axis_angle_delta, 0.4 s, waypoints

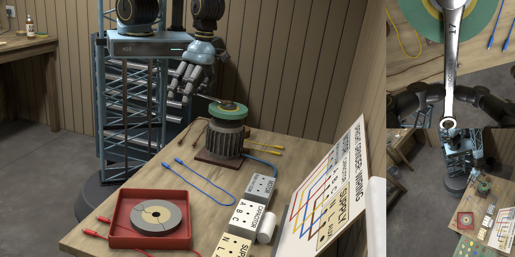R 534 130 190, 4 -7 -100, 57 -82 8, 9, tips 0 -18 158, 30 95 176, 0 14 161, -30 94 176. Base. Camera 1642 -234 575, -87 28 -40, 28 96 7

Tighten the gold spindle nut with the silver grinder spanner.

position: -2.2 3.8 0.0; rotation: 0.00 -0.01 -1.00 19.9; gripper: 0.0; thumb: 0.0 1.2 -0.7; index: 0.0 0.0 0.0; middle: 0.0 -2.1 -1.4; ring: 0.0 0.0 0.0
base: 0.0 0.0 0.0
